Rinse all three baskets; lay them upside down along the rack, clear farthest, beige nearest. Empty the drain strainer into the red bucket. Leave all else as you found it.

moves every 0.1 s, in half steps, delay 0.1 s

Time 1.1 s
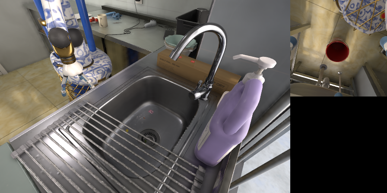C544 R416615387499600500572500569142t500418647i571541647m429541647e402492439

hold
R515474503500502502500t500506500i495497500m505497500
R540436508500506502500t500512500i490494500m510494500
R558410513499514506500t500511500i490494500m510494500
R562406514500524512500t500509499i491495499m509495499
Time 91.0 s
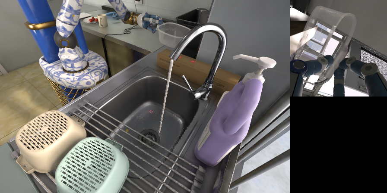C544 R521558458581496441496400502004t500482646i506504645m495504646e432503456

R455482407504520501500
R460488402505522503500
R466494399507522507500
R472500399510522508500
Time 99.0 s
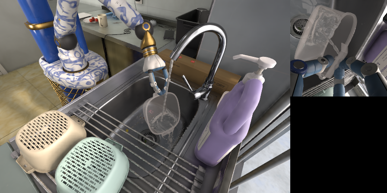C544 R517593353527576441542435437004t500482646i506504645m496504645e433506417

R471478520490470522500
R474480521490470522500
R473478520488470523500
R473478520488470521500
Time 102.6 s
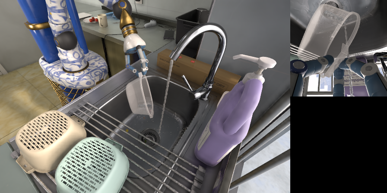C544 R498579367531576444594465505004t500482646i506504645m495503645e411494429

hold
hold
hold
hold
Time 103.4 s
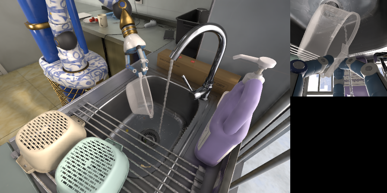C544 R498579367531576444594465505004t500482646i506504645m495503645e411494429

hold
hold
hold
R499480486487494509500
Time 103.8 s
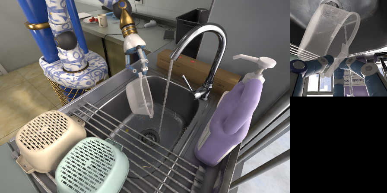C544 R498579367531576444594465505004t500482646i506504645m495503645e411494429

R497462472475488517500
R495456466469486520500
R497456466469486518500
R497456464469486520500
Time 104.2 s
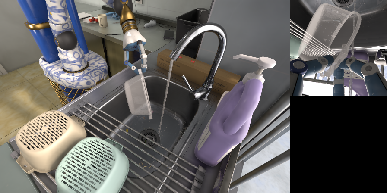C544 R498572361528570434596478518004t500482646i505504645m495503645e411494429

R495454464469486520500
R495456464469486520500
R497460464469486520500
R498464460472486522500
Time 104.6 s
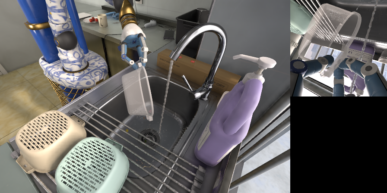C544 R497562354526559423595498531004t500482646i505504645m495503645e410494430

R498466458472486522500
R495470456474486523500
R497474456474486523500i476486481
R499478453476486525500
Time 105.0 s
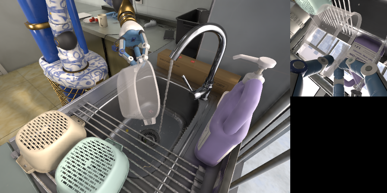C544 R496555344526548416590520539004t500482646i505504645m495503645e411494428

R499482451476484525500
R498486449477484527500
R498488447477484529500
R499492445479486529500e509510474
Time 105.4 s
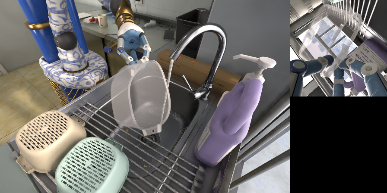C544 R496551334527539412579544544004t500482646i505503645m495503645e413495426

R501494445481486528500
R501494443479486531500
R502496447479486531500
R506504448481486530500
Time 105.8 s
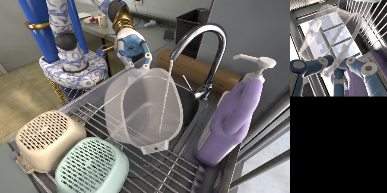C544 R496550322528533410562565544004t500482646i505503645m495503645e415497420

R510510445481488530500
R516518446482488532500
R521526449484490532500
R525534452484490534500
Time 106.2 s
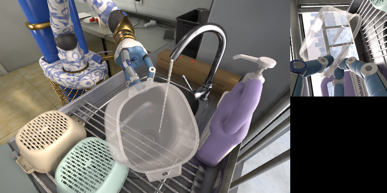C544 R499553311529529409541582539004t500482646i505503645m495503645e420501414

R530540453484492534500
R528550458488492533500
R529564462490494533500
R524578469494496532500
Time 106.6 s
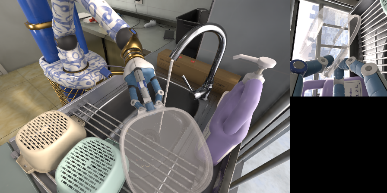C544 R505562301528528408517593534004t500482646i505503645m495503645e428508406

R522592475498498531500
R517592480499500525500
R512586487498500519500
R507570495498500511500
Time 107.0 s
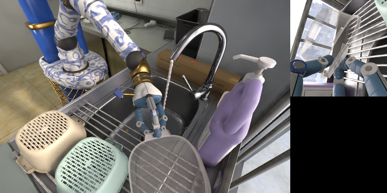C544 R509581296523532408497595532004t500482646i505503645m495503645e438519399

R502554500496500503500
R500538502e509520486
R498528502
R498516500498500500500
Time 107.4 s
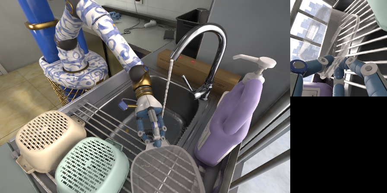C544 R509592296522531407494595530004t500482646i506503645m496503645e443526396

hold
R500500500500500500500
hold
R500500500t500517492i481489487m519489486
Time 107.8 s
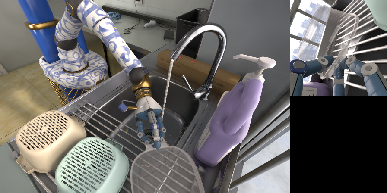C544 R509593296522530407494595529004t500482646i506503645m496503645e443527395

R500506500496500499500t500506498i493496496m507496496
R498512502494500499500t500499500i501500500m499500500
R499516504t500499500i501500500m499500500
R499514504500500502500t500499499i501501499m499501499
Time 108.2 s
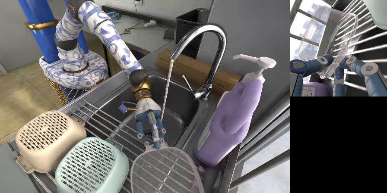C544 R509595296522528406494596527008t500480647i507504646m494504646e444528395

R499514504513500506500t500499499i501501499m499501499
R499510504526500507500t500495500i506503500m494503500
R497502507534500508500t500487500i514507501m485508501
R498496511536500509500t500487500i517509501m482509501
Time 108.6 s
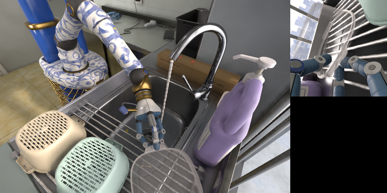C544 R509597297521536409492593535012t500478646i509506645m492506646e443527395

R497494515534498508500t500492500i512507501m486507501
R498492519530498506500t500499500m493503500
R494492524519500504500t500503500
R495492527511500502500t500504500
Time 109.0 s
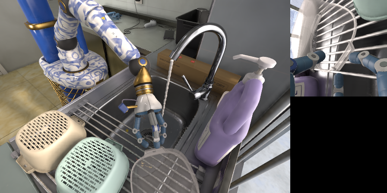C544 R508597301518559421487581557043t500467646i524514646m476514647e438523393

R494490530t500504500
R491492528502500502500
R493494518
hold
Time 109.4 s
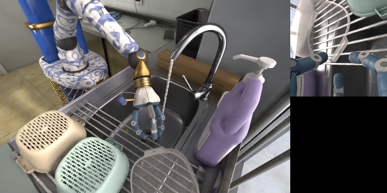C544 R506595307518561423486579559041t500471646i524514646m476514646e436519396

R500500500
hold
R498498509502502498500t500502500i498499500m502499500
R486488543502508489500t500508500i493496500m507496500
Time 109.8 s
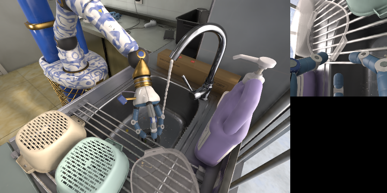C544 R506595307518561423486579560041t500471646i524514646m476514646e436519396

R473474581502514481500t500511500i490494500m510494500
R467466602503516475500t500512500i490494500m510494500
R469470604505518475500t500506500i495497500m505497500
R480472604505518473500t500506497i492495496m508495496
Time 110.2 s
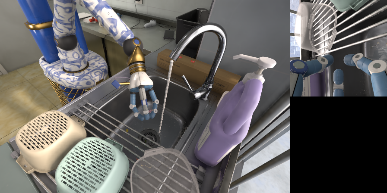C544 R502591321519560422500579561021t500482647i516510647m484509647e431510406

R494472603505516473500t500502500i498499500m502499500
R511474600506512470500t500502499i497498498m504498498
R527476597508510468500t500509496i489494494m511494494
R543478595508510466500t500500501i500500501m500500501
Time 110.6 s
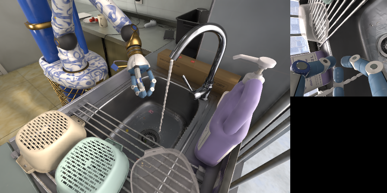C544 R502584344525558422526574563010t500487645i511506645m489506645e425502418

R555480593507508464500t500500501i499500500m501500500
R561480592507506464500t500501500i498499500m502499500
R564482585507504464500t500499500i502501501m499501501
R568488564506502466500t500506497i493495496m507496496e523510502
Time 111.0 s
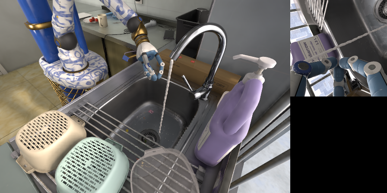C544 R513580364535553423547561564003t500490645i507505644m493504644e425500425

R573496539506500468500t500498502i503501503m497502503
R575506508507498474500t500502500i497498499m503498499
R573514486506496480500t500502499i496498498m504498498
R560524472504496487500t500499501i502502501m498501501
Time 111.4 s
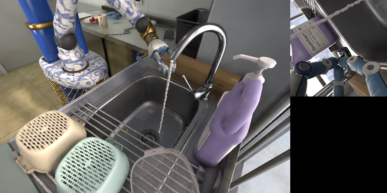C544 R529580370545549425558547566002t500490645i508504645m493504645e432503424

R547526468
R537514468502498500500
R529500470504498501500
R523484471507498503500
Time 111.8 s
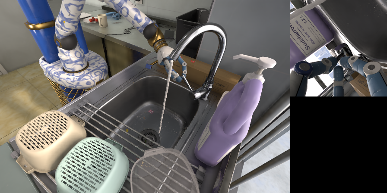C544 R539584364548549427559544568006t500489646i510506646m491505646e439510419

R519472470507498505500
R520468468509500506500
R520472466510500508500m499499500
R521476463512498508500m499498500
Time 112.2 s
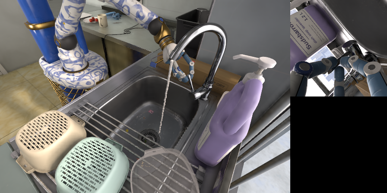C544 R543579358546555430557542570007t500489646i510506646m490507646e440511416

R523482463511498506500t500499500
R527488460511500506500
R525494462509500506500
R515496475507500505500
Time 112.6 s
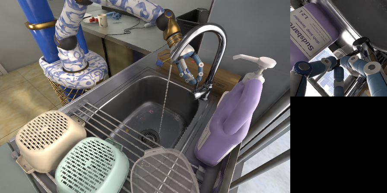C544 R548576350542563435555539574008t500487647i510506646m490506647e443516409

R504498491t500501500
hold
Rt500501500m500498500
Rt500501500
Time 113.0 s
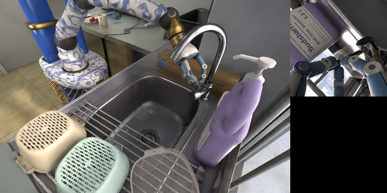C544 R549576348541565437554538575009t500488647i510506646m490507647e445520407

R498498502i500499501m500497500
R481496520t500501500
R460498534502498500500
R441518520509496504500m501499500
